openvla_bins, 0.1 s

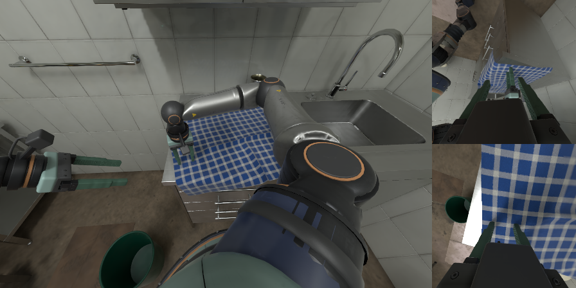R -121 64 578, 0 67 74, 95 -23 21, 43. L -267 77 394, 58 17 80, -59 -58 56, 63. Head -48 48. Camera 1397, 0 -67 -74

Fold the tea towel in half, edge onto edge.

129 133 123 128 125 126 137 128 128 128 128 128 128 201 128 128
